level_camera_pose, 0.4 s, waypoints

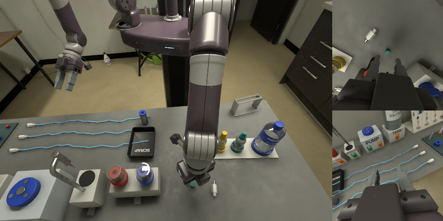R -468 396 507, -23 54 -81, -96 0 27, 47. L 50 524 161, -1 100 -1, -90 -1 -43, 40. Base. Camera 596, -5 75 66, 100 7 0
R383599377477554419404500527047 L512631290499600499410499457040 B500500500

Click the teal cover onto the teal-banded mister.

R383599377477554419404501527047 L513638289499600499410499457034
